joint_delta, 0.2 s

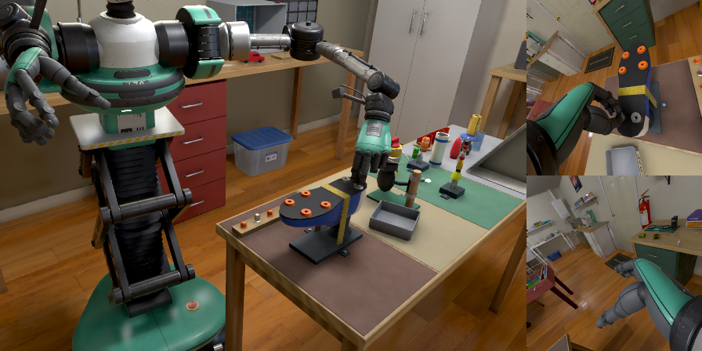R joints 62 64 -35 133 -141 78 -60, 526 -188 409, 63 56 -53, 70 -72 6, 96, tips 15 -12 123, 21 106 124, 4 106 125, -13 107 122, -28 104 102. L joints 107 75 -110 82 122 -56 -52, 526 402 171, -1 1 -100, -67 74 2, 5, tips 17 -37 124, 23 -56 124, 6 -58 125, -10 -43 56, -22 -42 51. Torso joints 265. Base. Camera 1136 -254 614, -75 47 -46, 51 86 5

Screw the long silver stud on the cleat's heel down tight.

R503498501498502502498500 L468393509319633316181495t498485494i499504499m499507497r500500500l501500500 T498 B500500500
